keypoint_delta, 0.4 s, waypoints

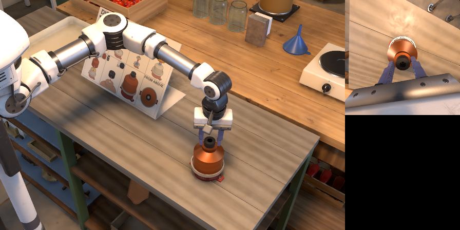R 128 939 886, -1 100 1, -100 -1 5, 45. Base. Camera 1087, 1 68 73, 100 -1 0

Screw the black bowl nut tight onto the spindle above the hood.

R500499500475501501525501499 B500500500
